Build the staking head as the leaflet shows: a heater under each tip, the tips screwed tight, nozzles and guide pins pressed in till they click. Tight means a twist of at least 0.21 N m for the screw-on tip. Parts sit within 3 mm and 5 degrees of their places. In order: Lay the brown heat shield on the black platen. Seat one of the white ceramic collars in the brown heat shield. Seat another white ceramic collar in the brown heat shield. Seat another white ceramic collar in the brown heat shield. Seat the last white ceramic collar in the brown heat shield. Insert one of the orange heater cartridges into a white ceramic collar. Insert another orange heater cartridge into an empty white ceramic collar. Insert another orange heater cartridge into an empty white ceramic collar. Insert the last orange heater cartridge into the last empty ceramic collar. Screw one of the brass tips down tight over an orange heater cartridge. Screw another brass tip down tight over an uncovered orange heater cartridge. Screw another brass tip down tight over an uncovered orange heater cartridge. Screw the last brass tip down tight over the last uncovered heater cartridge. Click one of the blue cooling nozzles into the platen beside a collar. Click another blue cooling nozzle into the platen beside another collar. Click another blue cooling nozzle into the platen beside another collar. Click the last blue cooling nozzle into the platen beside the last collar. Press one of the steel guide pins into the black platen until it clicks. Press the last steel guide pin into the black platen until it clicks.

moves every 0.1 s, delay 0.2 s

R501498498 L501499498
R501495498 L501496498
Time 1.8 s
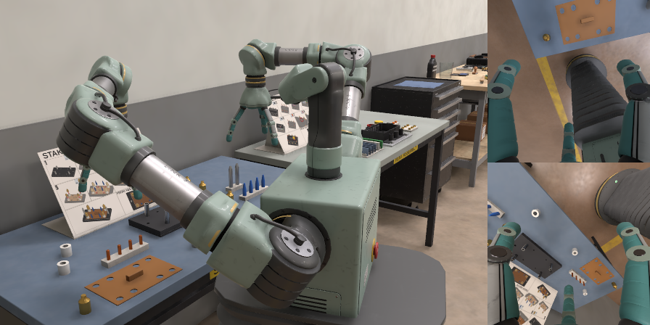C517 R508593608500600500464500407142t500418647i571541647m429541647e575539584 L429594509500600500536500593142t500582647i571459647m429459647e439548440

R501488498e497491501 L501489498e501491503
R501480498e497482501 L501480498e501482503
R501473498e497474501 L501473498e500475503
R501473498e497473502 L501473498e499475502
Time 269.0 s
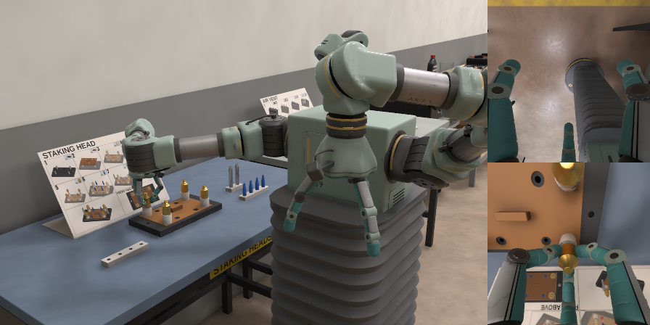C517 R415655639500600500401500486020t500481644i515510643m485508643e432598571 L537584425500600500401500515142t500582647i571459647m429459647e606540433

R503498500500577501500
R502498500500577501500
R502498500500577501500
R502498500500576500500
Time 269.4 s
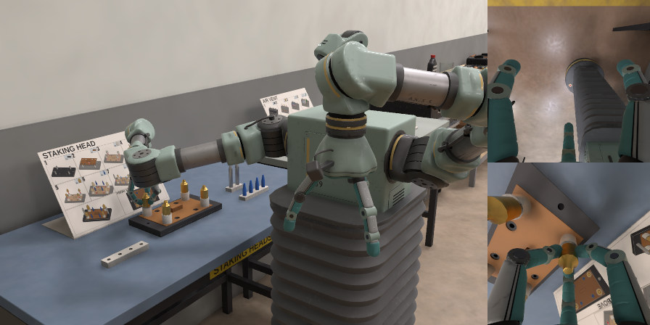C517 R415655639500600500426500567020t500481644i515510643m485509643e434608573 L537584425500600500401500515142t500582647i571459647m429459647e606541433

R502498499500576500500
R502498499500576500500
R502498499500573501500
R501498500500553501500
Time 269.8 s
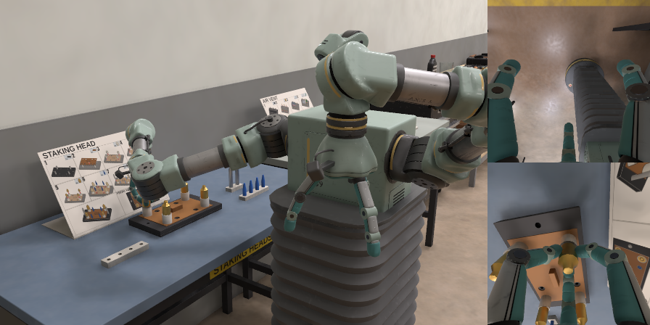C517 R415655639500600500503500600020t500481644i515510643m485509644e436617576 L537584425500600500401500515142t500582647i571459647m429459647e606541433

hold
hold
hold
hold
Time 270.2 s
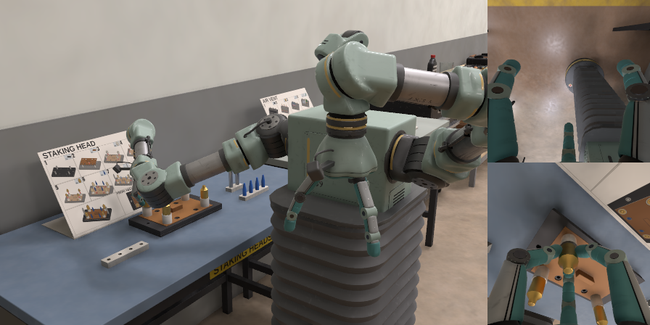C517 R415655639500600500555500584020t500481644i515510643m485509644e438622578 L537584425500600500401500515142t500582647i571459647m429459647e606541433

R501498500500500500500
hold
R501498500500498500500t500508496i489493494m510493494
R501498500500495500500t500501500i499500500m501500500
R501498500500493500500t500499500i501501500m499501500
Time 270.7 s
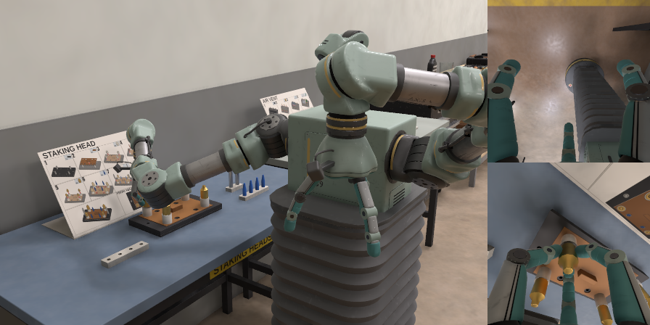C517 R415655639500600500557500582021t500481644i515510644m484509644e438622578 L537584424500600500401500515142t500582647i571459647m429459647e605541433

R501498500500491500500t500497500i502501500m498501500e498494496
R501498500500479500500t500496500i503501500m498501500
R501498500500459500500t500494501i506502501m494504501
R502498500500440500500t500494502i508503502m493504502
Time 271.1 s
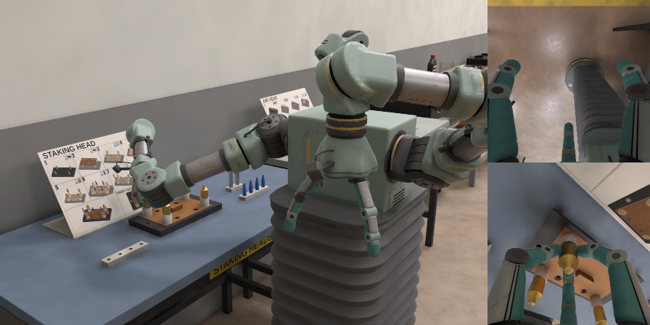C517 R415655639500600500551500586026t500478644i517512644m482510644e437621578 L537584424500600500401500515142t500582647i571459647m429459647e605540433

R502498500500429500500t500495502m494504502
R502498500500425500500t500496501i505502501
R501498500500424500500m498502501
R501498500500424500500
